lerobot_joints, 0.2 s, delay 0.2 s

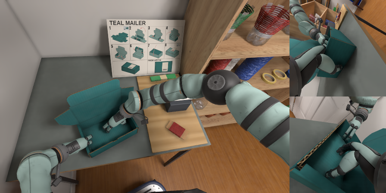R joints 85 18 -121 60 -15 26 80, 487 25 14, 10 2 -99, -4 100 1, 68, tips 12 -1 104, 18 79 105, 4 79 105. L joints 14 14 -1 87 85 -83 -65, 470 164 18, 39 -17 -91, -10 97 -23, 3, tips 9 -33 102, 21 -47 104, 4 -50 104. Torso joints 345. Base. Camera 230 78 654, 47 -32 -82, -43 -90 11
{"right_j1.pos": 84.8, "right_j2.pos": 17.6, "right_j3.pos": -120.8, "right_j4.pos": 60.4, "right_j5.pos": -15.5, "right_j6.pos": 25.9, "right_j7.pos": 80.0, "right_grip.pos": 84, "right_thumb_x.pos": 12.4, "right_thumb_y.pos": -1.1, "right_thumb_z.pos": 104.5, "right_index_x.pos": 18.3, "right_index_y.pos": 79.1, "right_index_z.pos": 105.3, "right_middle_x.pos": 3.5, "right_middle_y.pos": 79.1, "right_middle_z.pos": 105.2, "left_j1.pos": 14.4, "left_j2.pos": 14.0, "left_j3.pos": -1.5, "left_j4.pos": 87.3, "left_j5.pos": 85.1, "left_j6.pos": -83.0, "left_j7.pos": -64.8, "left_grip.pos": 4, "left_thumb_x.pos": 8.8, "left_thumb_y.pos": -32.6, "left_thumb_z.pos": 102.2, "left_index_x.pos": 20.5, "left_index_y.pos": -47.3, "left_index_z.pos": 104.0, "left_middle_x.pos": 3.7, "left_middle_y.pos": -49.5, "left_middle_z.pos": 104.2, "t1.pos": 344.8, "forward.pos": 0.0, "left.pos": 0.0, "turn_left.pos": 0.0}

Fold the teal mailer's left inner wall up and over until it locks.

{"right_j1.pos": 82.8, "right_j2.pos": 16.8, "right_j3.pos": -120.2, "right_j4.pos": 57.9, "right_j5.pos": -16.0, "right_j6.pos": 27.2, "right_j7.pos": 78.3, "right_grip.pos": 65, "right_thumb_x.pos": 14.9, "right_thumb_y.pos": 12.0, "right_thumb_z.pos": 105.4, "right_index_x.pos": 19.9, "right_index_y.pos": 72.2, "right_index_z.pos": 106.2, "right_middle_x.pos": 3.5, "right_middle_y.pos": 78.9, "right_middle_z.pos": 105.2, "left_j1.pos": 14.7, "left_j2.pos": 13.5, "left_j3.pos": -1.4, "left_j4.pos": 84.4, "left_j5.pos": 84.9, "left_j6.pos": -81.9, "left_j7.pos": -67.5, "left_grip.pos": 0, "left_thumb_x.pos": 15.8, "left_thumb_y.pos": -59.1, "left_thumb_z.pos": 88.2, "left_index_x.pos": 16.3, "left_index_y.pos": -29.5, "left_index_z.pos": 95.7, "left_middle_x.pos": 4.4, "left_middle_y.pos": -39.6, "left_middle_z.pos": 100.2, "t1.pos": 344.0, "forward.pos": 0.0, "left.pos": 0.2, "turn_left.pos": 0.0}
